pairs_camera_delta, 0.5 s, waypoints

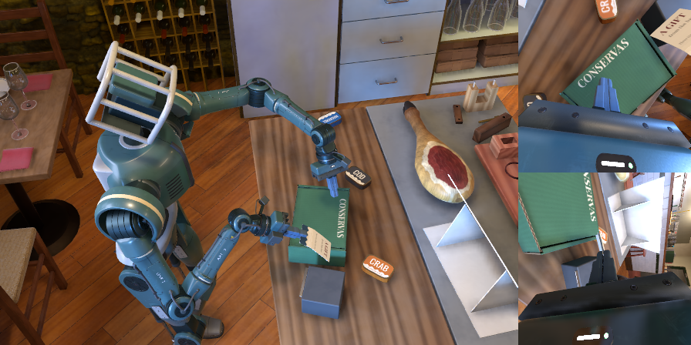R 132 190 1683, 90 24 36, 42 -63 -65, 0. L 247 66 1804, 22 88 42, -90 35 -26, 0. Base. Camera 2381, -7 -69 -72

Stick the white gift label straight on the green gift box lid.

R: position x=+22 y=-83 z=+75 rotation rx=-1.1 ry=+7.5 rz=-5.0 grip=-1 | L: position x=+0 y=-1 z=+0 rotation rx=+0.0 ry=-0.1 rz=+0.1 grip=+1 | base forward=+0 left=+0 turn_left=+0.0
